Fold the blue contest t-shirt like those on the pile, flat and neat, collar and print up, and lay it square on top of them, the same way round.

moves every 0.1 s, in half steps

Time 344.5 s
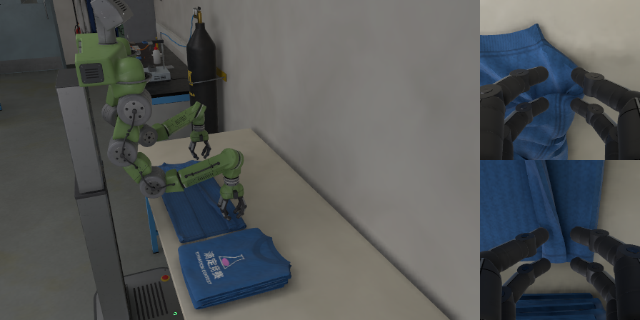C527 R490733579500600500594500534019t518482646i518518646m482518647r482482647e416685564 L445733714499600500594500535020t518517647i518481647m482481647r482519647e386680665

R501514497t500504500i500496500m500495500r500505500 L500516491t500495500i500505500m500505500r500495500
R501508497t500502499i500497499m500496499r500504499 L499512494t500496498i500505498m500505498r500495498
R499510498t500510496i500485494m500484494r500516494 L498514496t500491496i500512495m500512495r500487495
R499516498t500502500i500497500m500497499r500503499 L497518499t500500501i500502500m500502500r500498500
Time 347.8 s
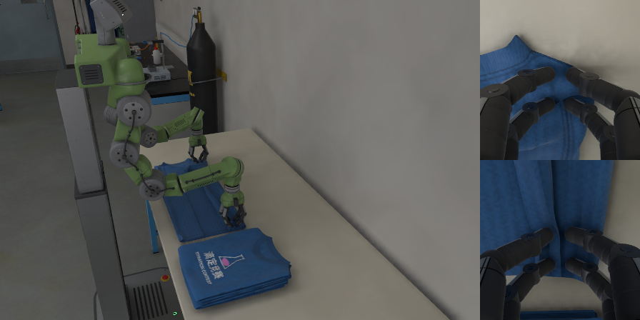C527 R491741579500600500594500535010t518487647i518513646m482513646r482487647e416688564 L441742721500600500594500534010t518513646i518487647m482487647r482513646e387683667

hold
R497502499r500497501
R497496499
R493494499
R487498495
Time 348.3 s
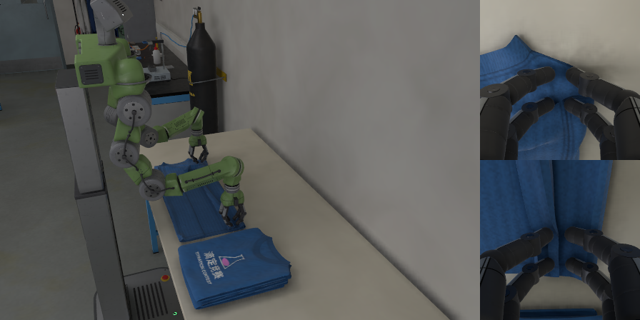C527 R490740579500600500594500534011t518486647i518513646m482513647r482485648e415688564 L441742721500600500594500534010t518513646i518487647m482487647r482513646e387683667

R481500493t501500500r500498500
R479500492r500499500
R477500493 L496506500r500508503
R480498494r500502499
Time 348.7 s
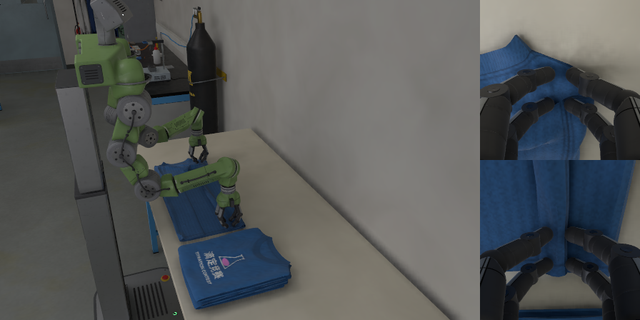C527 R486740577500600500594500534011t519486647i518513646m482513647r482484648e411688563 L441742721500600500594500534010t518513646i518487647m482487647r482513646e387683667

R480498494
R479500492r500502499
R479500492
R479500492t500501500
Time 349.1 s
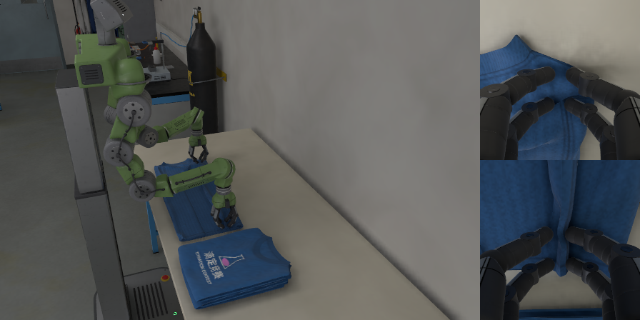C527 R482740576500600500594500535011t519486647i518513646m482513647r482486647e406688562 L441742721500600500594500534010t518513646i518487647m482487647r482513647e387683667

R480500494
R480500494
R479500492
R479500492
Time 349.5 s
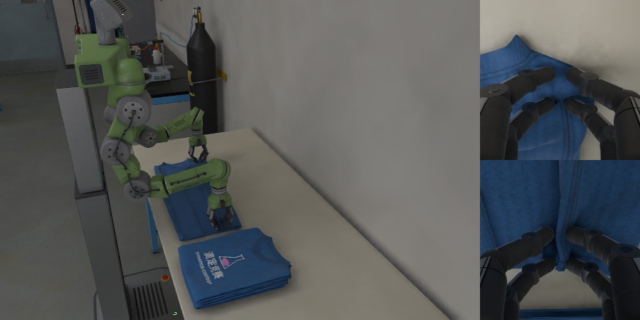C527 R477740574500600500594500534010t519487647i518513646m482514647r482486647e402688561 L441742721500600500594500535010t518513646i518487647m482487647r482513647e387683667

R478500495
R480500494
R479500492
R479500492
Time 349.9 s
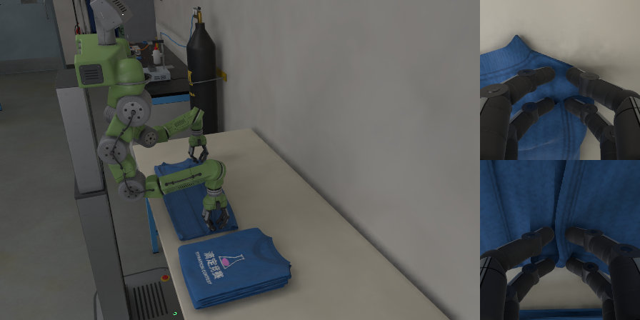C527 R473740572500600500594500534010t519487647i518513646m482514647r482486647e397687561 L441742721500600500594500535010t518513646i518487647m482487647r482513647e387683667

R480490496 Lr500508503
R486472502
R487460506
R489454505
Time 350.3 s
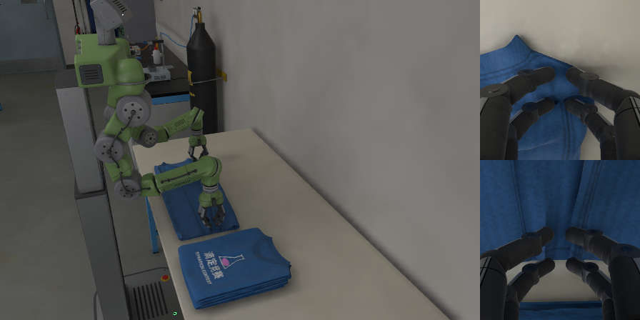C527 R469735572501600500594500534010t519487647i518513646m482514647r482486647e394686560 L441742721500600500594500535010t518513646i518487647m482487647r482513647e387683667

R489454505
R490454507
R488456508
R489456505
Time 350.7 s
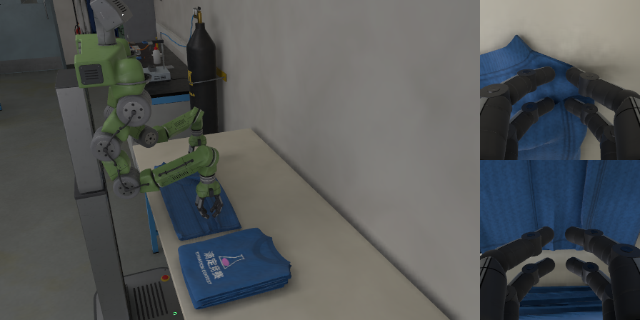C527 R467726573501600500594500534010t519487647i518513646m482514647r482486647e394683560 L441742721500600500594500534010t518513646i518487647m482487647r482513647e387683667

R498500501500500500500 L500500500500500500500
hold
Lr500506502
hold
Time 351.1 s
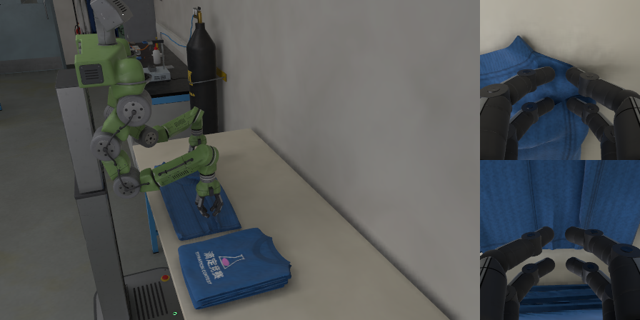C527 R468725574501600500594499534010t519487647i518513646m482514647r482486647e394683560 L441741721501600500594500534010t518513646i518487647m482486647r482516648e387683667

Lr500504501
R500500500
Lr500503501
hold
R497498499 Lr500502501
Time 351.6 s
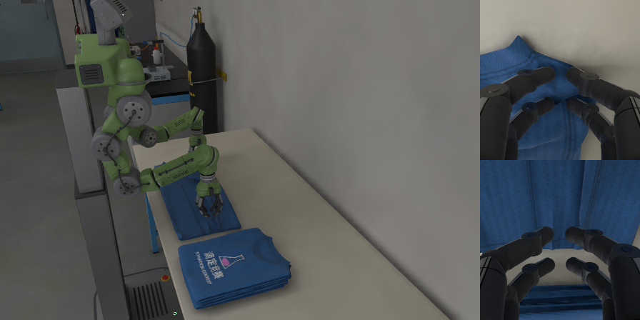C527 R468725574501600500594499535010t519487647i518513646m482514647r482486647e394683560 L441741721501600500594500534010t518513646i518487647m482486647r482515647e387683667

R497496499 L497500499
R497486499e497486499 L497488499r500502501e500486500
R497500499 L500500500r500501500
hold
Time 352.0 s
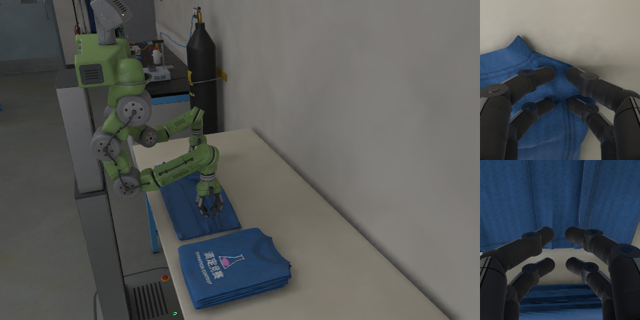C527 R468725574501600500594499535010t519487647i518513646m482514647r482486647e394683560 L441741721500600500594500534010t518513646i518487647m482486647r482515647e387683667

hold
L497500499r500501500
Lr500500501
R497500499
Lr500499500
Re500498500 Le500512500
L498500496
L499498498
hold
L497500499
hold
